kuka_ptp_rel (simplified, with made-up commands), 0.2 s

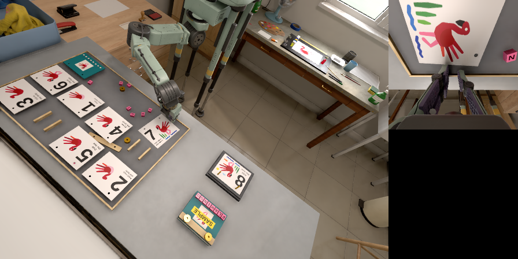R joints 20 99 -88 86 117 -100 69, 665 229 811, -34 0 -94, -1 -100 1, 20. Torso joints 548. Base. Camera 1180 486 1554, -58 -14 -80, -56 79 26

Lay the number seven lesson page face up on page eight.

PTP_REL {A1 1.01, A2 1.04, A3 0.15, A4 3.03, A5 -3.72, A6 2.70, A7 1.14}
